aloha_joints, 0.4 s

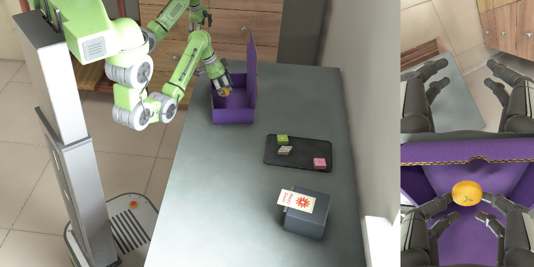R joints -25 -4 54 74 104 137 85, 551 -85 102, 38 -25 -89, 53 85 -2, 43, tips 18 -29 146, 18 30 147, -18 21 145, -18 -21 145. L joints 8 31 32 60 126 129 -30, 689 311 152, 33 17 -93, 83 42 37, 62, tips 18 39 147, 18 -39 146, -18 -39 146, -18 39 146. Torso joints 683. Base. Camera -381 -1313 1208, 41 63 -66, 84 -55 -1
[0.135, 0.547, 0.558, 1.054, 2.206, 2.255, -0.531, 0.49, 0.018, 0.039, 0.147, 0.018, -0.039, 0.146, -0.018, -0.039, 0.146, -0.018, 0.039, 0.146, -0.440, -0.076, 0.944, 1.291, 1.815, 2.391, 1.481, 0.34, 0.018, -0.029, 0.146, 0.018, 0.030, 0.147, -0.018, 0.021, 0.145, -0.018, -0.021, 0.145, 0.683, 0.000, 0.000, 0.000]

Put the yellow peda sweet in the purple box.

[0.135, 0.548, 0.558, 1.053, 2.206, 2.256, -0.532, 0.49, 0.018, 0.039, 0.147, 0.018, -0.039, 0.147, -0.018, -0.039, 0.147, -0.018, 0.039, 0.147, -0.448, -0.042, 0.724, 1.342, 1.992, 2.157, 1.696, 0.23, 0.018, -0.023, 0.145, 0.018, 0.022, 0.145, -0.018, 0.021, 0.145, -0.018, -0.021, 0.145, 0.683, 0.000, 0.000, 0.000]
